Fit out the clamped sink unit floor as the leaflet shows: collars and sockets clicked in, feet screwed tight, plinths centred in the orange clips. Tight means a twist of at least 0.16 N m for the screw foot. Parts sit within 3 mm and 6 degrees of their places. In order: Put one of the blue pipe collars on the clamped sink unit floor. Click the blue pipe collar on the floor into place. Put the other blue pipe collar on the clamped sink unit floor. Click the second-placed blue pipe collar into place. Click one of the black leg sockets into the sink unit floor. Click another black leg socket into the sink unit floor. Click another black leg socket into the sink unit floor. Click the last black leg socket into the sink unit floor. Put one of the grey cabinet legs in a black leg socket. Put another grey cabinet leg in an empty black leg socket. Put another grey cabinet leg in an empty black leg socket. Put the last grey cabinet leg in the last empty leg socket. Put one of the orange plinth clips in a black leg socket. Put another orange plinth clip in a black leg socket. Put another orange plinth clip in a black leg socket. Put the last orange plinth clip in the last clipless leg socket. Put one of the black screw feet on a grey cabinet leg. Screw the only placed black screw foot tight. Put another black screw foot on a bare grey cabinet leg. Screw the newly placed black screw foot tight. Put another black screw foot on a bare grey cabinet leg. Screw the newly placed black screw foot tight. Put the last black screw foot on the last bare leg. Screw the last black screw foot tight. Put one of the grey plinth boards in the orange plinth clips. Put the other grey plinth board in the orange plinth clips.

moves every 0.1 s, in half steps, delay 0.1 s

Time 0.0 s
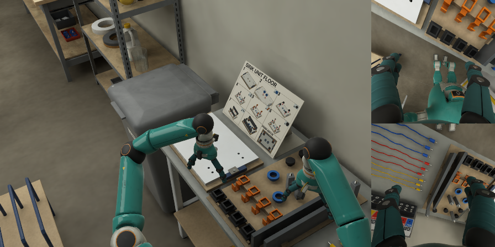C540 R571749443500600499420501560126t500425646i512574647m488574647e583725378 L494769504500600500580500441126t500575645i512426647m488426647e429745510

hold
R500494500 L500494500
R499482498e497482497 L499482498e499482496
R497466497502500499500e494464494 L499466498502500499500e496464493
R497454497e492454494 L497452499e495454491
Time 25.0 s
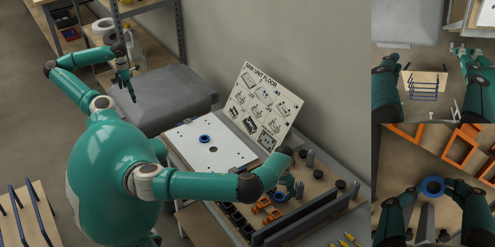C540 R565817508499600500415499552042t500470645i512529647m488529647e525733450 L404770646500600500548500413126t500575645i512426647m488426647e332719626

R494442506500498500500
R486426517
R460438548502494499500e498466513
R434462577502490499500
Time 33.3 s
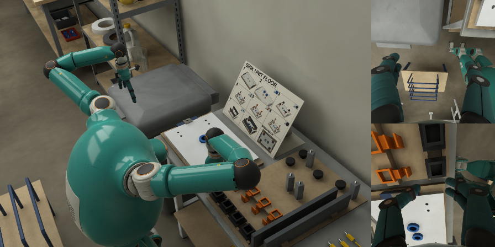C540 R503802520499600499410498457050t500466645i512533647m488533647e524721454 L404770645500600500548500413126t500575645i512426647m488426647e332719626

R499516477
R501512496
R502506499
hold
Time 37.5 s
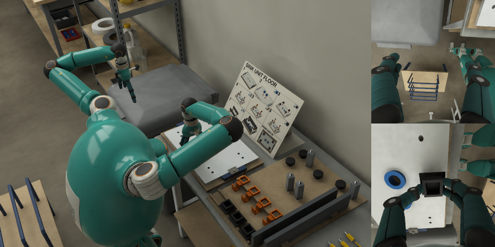C540 R478802577498600497413497452032t500475645i512524647m488524647e514725515 L404770646500600500548500413126t500575645i512426647m488426647e332719626

R453502613
R455500612
R458500607504500499500
R463502595
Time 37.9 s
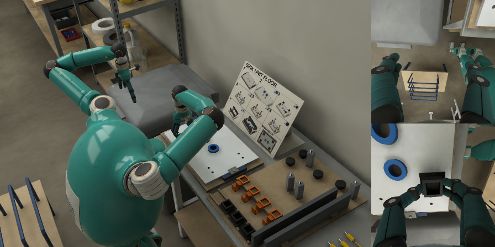C540 R469802598498600497413497452032t500475645i512524647m488524647e502728531 L404770646499600500548501413126t500575645i512426647m488426647e332719626

R470504578
R482510550
R493516525
R500514508
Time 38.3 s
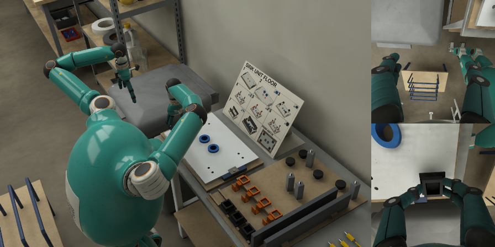C540 R463804612498600498413498452032t500475645i512524647m488524647e487733543 L403770646500600500548500413126t500575645i512426647m488426647e332719626

R501508502
R500506500
hold
hold
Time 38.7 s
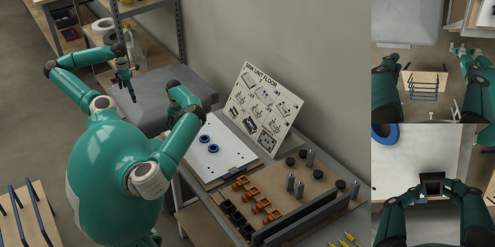C540 R463806613499600499413498452032t500475645i512524647m488524647e486735543 L404770646500600500548500413126t500575645i512426647m488426647e332719626

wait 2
R500504500
R501510502498502501500
R501512502
R500510500
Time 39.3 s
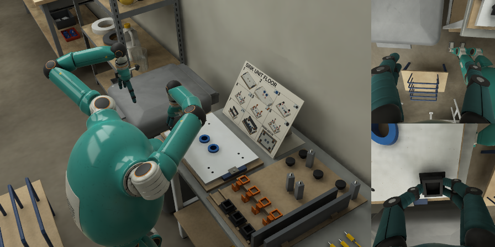C540 R463807613498600498412498452032t500475645i512524647m488524647e486735544 L404770646500600500548500413126t500575645i512426647m488426647e332719626

R502510499
R502512499
R500508500
hold
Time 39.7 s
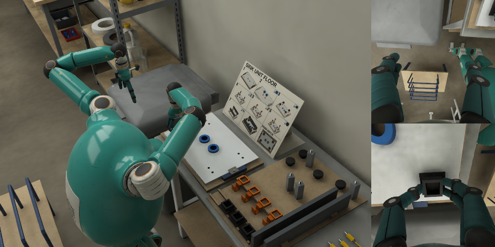C540 R463809613498600498412498452032t500475645i512524647m488524647e485737544 L404770646500600500548500413126t500575645i512426647m488426647e332719626

hold
R500504500
R500510500
R500514500
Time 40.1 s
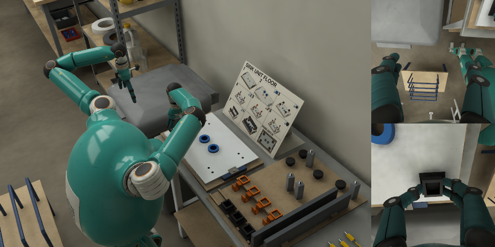C540 R463810613498600498412498452032t500475645i512524647m488524647e485738544 L404770646500600500548500413126t500575645i512426647m488426647e332719626

R500514500
R500514500
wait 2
R500508500
R500502500
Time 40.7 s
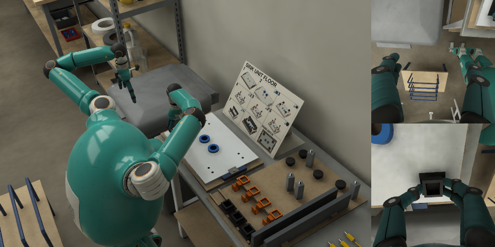C540 R463811613498600498412498452032t500475645i512524646m488524646e485738544 L403770645499600500548500413126t500575645i512426647m488426647e332719626

R500498500
R500494500
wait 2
Rt500515496i500488497m500488497
Rt500505499i500496499m500496499
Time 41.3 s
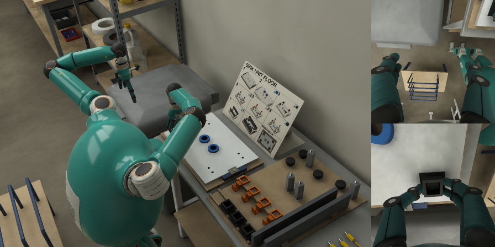C540 R463810613498600498412498452033t500474645i512524647m488524647e486738544 L404770646500600500548500413126t500575645i512426647m488426647e332719626

Rt500499500i500501500m500501500
Rt500498500i500502500m500502500
Rt500497500i500503500m500503500
Rt500496500i500504500m500504500
Rt500495500i500505500m500505500
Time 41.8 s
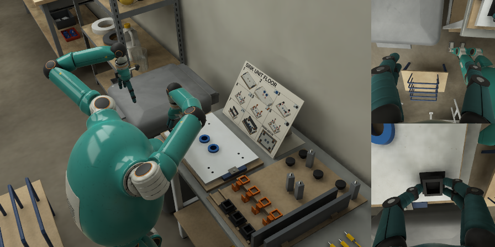C540 R463810613498600498412498452039t500471646i512527647m488527647e485737544 L404770646500600500548500413126t500575645i512426647m488426647e332719626

hold
hold
hold
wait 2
R500488500
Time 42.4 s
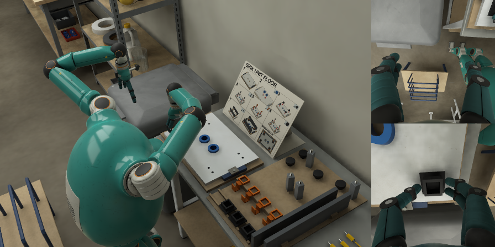C540 R463810613498600498412498452047t500467646i512532647m488532647e485737544 L404770646500600500548500413126t500575645i512426647m488426647e332719626

R501476497
R508466479
R519464454t500499500i500502500m500502500
R533474425
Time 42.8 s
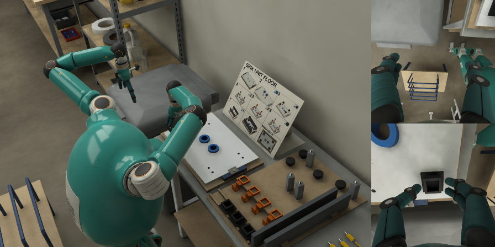C540 R464804610499600498412498452047t500467646i512532647m488532647e491732540 L403770646500600500548500413126t500575645i512426647m488426647e332719626

R542490401
R548500386
R548500385
R548500386
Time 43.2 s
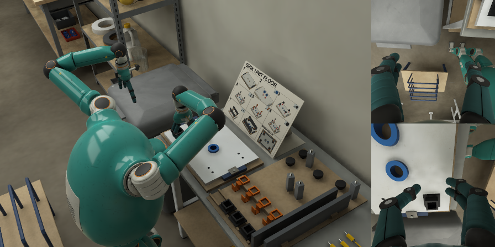C540 R472802592499600499412498452050t500466646i512533647m488533647e506727527 L404770646500600500548500413126t500575645i512426647m488426647e332719626

R548500386
R548500385
R548498386
R550500386
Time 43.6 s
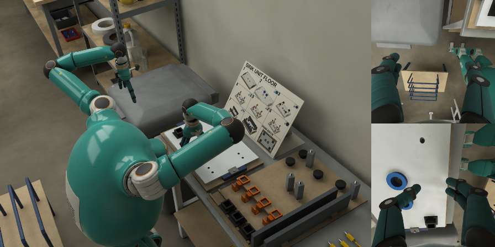C540 R484802564498600499412498452050t500466646i512533647m488533647e522723498 L404770646500600500548500413126t500575645i512426647m488426647e332719626

R550500386e524486383
R548500386
R547498387
R548498386497500499500
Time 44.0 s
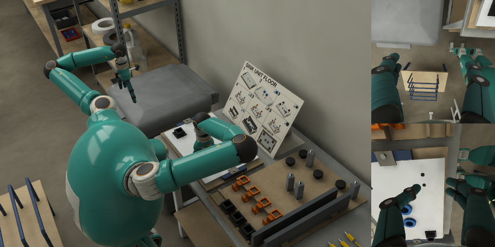C540 R495801539498600499412498452050t500466646i512533647m488533647e526721471 L404770646500600500548500413126t500575645i512426647m488426647e332719626

R548498386
R549500388e467494368
R546500391e456494378
R539500404e453496395
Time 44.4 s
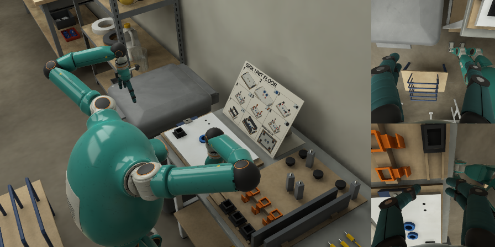C540 R504801517499600498412498452050t500466646i512533647m488533647e522721449 L404770646500600500548500413126t500575645i512426647m488426647e332719626

R533504423
R523512453
R510518478
R505512494
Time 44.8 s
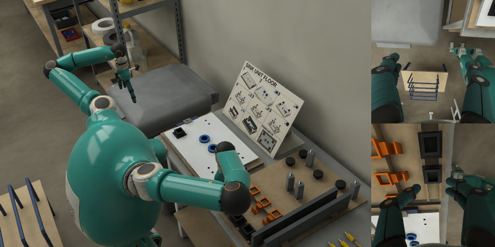C540 R511802500499600498412498452050t500466646i512533647m488533647e514721430 L403770645500600500548500413126t500575645i512426647m488426647e332719626

hold
hold
hold
hold
R500510500
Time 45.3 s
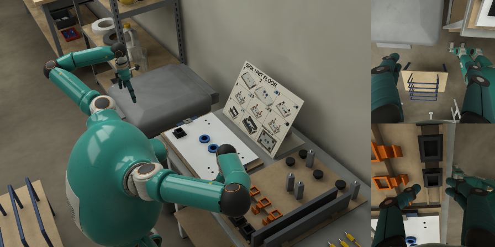C540 R512804500499600498412498452050t500466646i512533647m488533647e514722430 L404770646500600500548500413126t500575645i512426647m488426647e332719626

R500520500
R500532500500498500500
R500540500
R500536500
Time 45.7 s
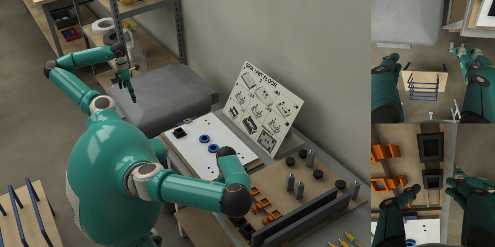C540 R512809500499600498413498452050t500466646i512533647m488533647e515724432 L404770646500600500548500413126t500575645i512426647m488426647e332719626

R500524500
R500512500
R500504500
hold
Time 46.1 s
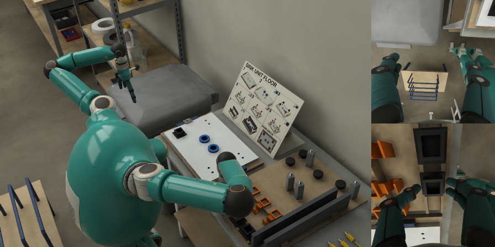C540 R512813500499600498413498452050t500466646i512533647m488533647e516726432 L404770646500600500548500413126t500575645i512426647m488426647e332719626

hold
Rt500509500i500491500m500491500
Rt500512500i500487500m500487500
Rt500503500i500498500m500498500
Rt500506498i500495498m500495498
Rt500513496i500490497m500490497
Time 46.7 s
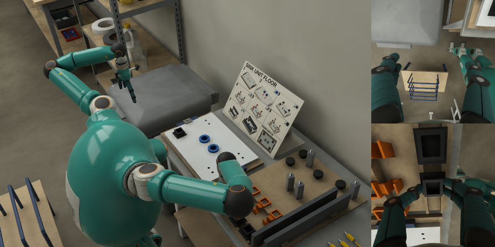C540 R512813500499600498413498452036t500473646i512527647m488526647e516726432 L404770646500600500548500413126t500575645i512426647m488426647e332719626

Rt500520493i500484495m500484495
hold
Rt500519493i500485496m500485496
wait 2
R500488500
R501472504
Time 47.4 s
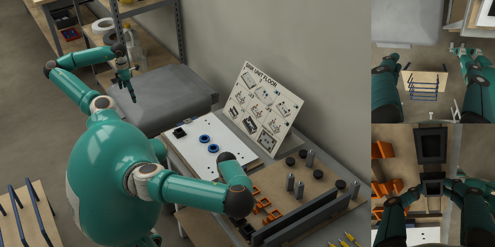C540 R512813500499600498413498452032t500475645i512525646m488525646e516726432 L404770646500600500548500413126t500575645i512426647m488426647e332719626

R507454521
R514446546
R526460582e533484573
R534480611e545492603
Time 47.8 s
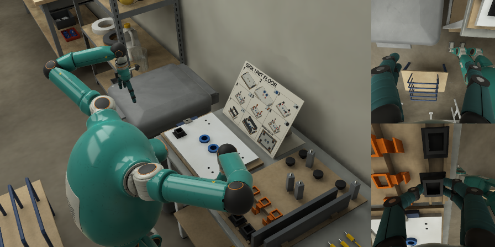C540 R514804507499600498412498452032t500475645i512525646m488525646e519722440 L403770645500600500548500413126t500575645i512426647m488426647e332719626

R538490622e543502617
R539492624503500501500e532508616
R539492624
R539490624
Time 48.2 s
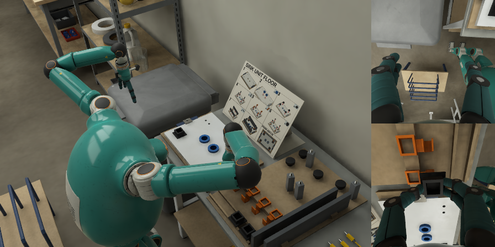C540 R521802530498600498413497452032t500475645i512525646m488525646e525723459 L404770646499600500548500413126t500575645i512426647m488426647e332719626

R536494623
R537494620
R533502605
R526512584
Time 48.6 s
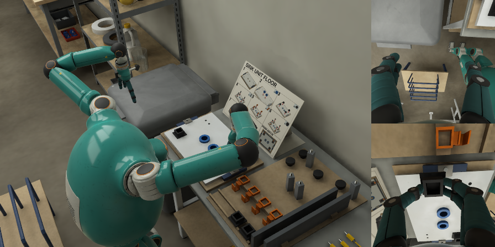C540 R530800560497600498413497451032t500475645i512525646m488525646e525728490 L404770646499600500548500413126t500575645i512426647m488426647e332719626

R517522549
R510526518
R505520503
R502512499
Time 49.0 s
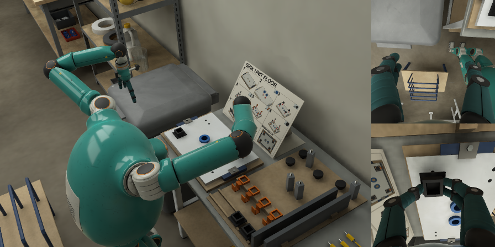C540 R533804569498600498413497452032t500475645i512525646m488525646e524731497 L404770646499600500548500413126t500575645i512426647m488426647e332719626

R500506500502500499500
hold
hold
hold
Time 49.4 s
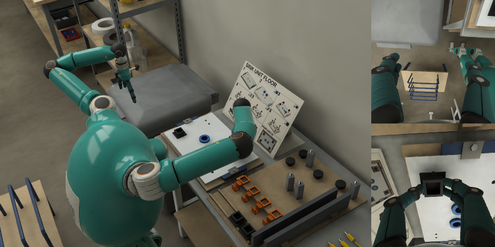C540 R533806569498600499413498451032t500475645i512525646m488525646e524732497 L404770646500600500548500413126t500575645i512426647m488426647e332719626

hold
R499506498499500498500
R497510499497500499500
R497510499
R499508498
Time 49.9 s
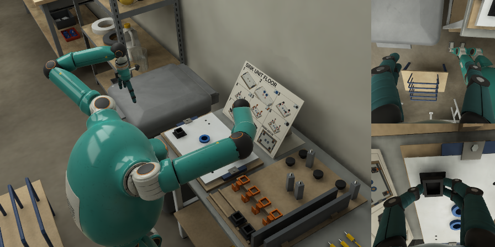C540 R533807569499600498413498451032t500475645i512525646m488525646e524732497 L404770646500600500548500413126t500575645i512426647m488426647e332719626

R500510500
R500512500
R500508500
hold
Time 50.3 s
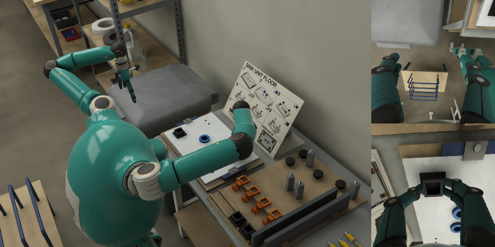C540 R533809568498600498413498452032t500475645i512525646m488525646e524734497 L404770646500600500548500413126t500575645i512426647m488426647e332719626

hold
R500506500
R500512500
R500514500
R500512500
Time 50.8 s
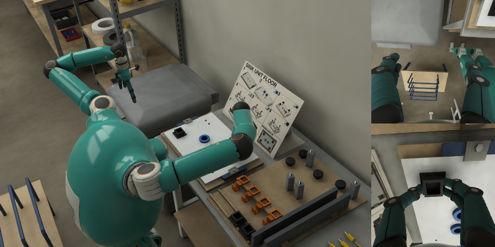C540 R533811568498600498413498451032t500475645i512525646m488525646e524734498 L404770646500600500548500413126t500575645i512426647m488426647e332719626

R500512500
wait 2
R500506500
R500502500
R500498500
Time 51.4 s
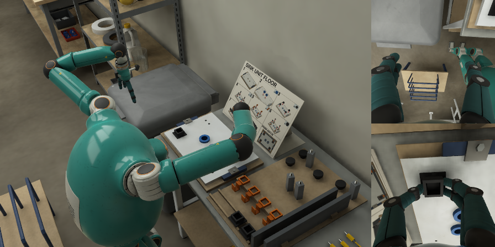C540 R533811569498600498413498451032t500476645i512525646m488525646e524735498 L403770645499600500548500413126t500575645i512426647m488426647e332719626

R500494500
R500494500
hold
hold
Rt500510497i500492498m500492498
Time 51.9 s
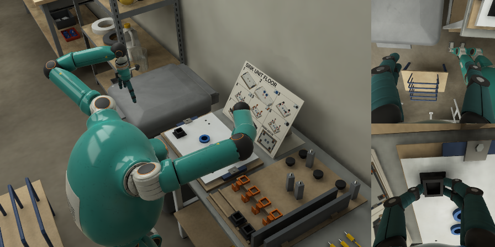C540 R533811568498600498413498451032t500475645i512525647m488525647e524734498 L404770646500600500548500413126t500575645i512426647m488426647e332719626

Rt500501500i500499500m500499500
Rt500499500i500501500m500501500
Rt500498500i500503500m500503500
Rt500497499i500504499m500504499
Rt500494500i500505500m500505500
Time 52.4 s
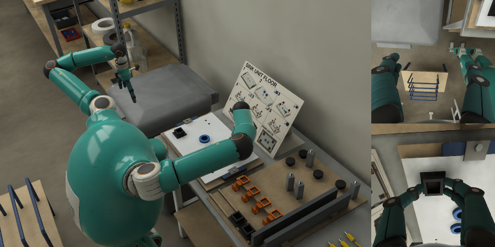C540 R533810569499600498413498451038t500472645i512528647m488528647e524734497 L403770646500600500548500413126t500575645i512426647m488426647e332719626

Ri500504500m500504500
hold
hold
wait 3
R500488500
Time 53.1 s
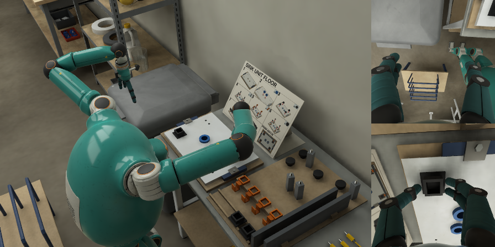C540 R533810568499600498413498451047t500467645i512532647m488532647e524734497 L404770646500600500548500413126t500575645i512426647m488426647e332719626

R499472496
R496454480
R493450456t500498500i500501500m500501500
R488466420e511462421
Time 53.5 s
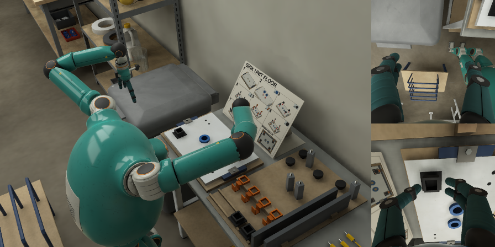C540 R532802564499600498413498451048t500467645i512532647m488532647e525729492 L404770646500600500548500413126t500575645i512426647m488426647e332719626

R484488390
R482502376
R482502374
R480502374
